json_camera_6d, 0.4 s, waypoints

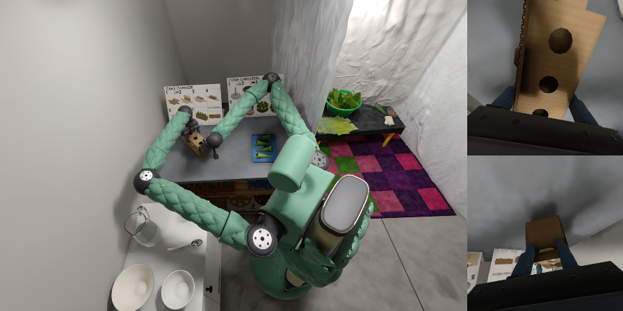R -176 -51 1333, -34 14 93, -76 55 -36, 42. L -272 -124 1422, 8 63 77, 76 -55 36, 85. Base. Camera 1952, -8 -62 -78
{"right": {"position": [-0.176, -0.051, 1.333], "rotation": [0.559, 0.825, 0.081, -0.755, 0.547, -0.360], "gripper": 0.042}, "left": {"position": [-0.272, -0.124, 1.422], "rotation": [-0.650, -0.554, 0.520, 0.756, -0.546, 0.362], "gripper": 0.085}, "base": [0.000, 0.000, 0.000]}

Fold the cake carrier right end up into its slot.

{"right": {"position": [-0.153, -0.031, 1.317], "rotation": [0.556, 0.827, 0.084, -0.757, 0.545, -0.360], "gripper": 0.042}, "left": {"position": [-0.270, -0.124, 1.422], "rotation": [-0.651, -0.551, 0.522, 0.754, -0.548, 0.363], "gripper": 0.076}, "base": [0.000, 0.000, 0.000]}
